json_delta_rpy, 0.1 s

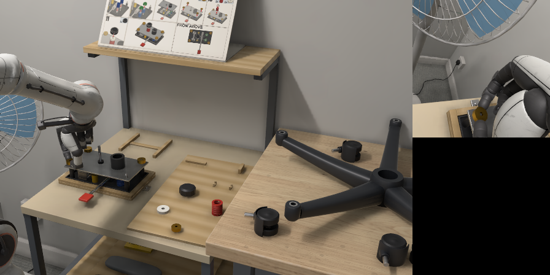R 516 140 57, 2 3 -100, 59 81 4, 8, tips 21 44 155, 27 84 157, 9 63 99, -14 58 89, -31 57 80. Base. Camera -494 -786 785, 81 39 -44, 43 -90 1

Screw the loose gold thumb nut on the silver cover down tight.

{"arm": {"thumb": {"thumb_x": 0.0, "thumb_y": -7.1, "thumb_z": 2.0}, "index": {"index_x": 0.0, "index_y": 6.2, "index_z": 1.9}}}
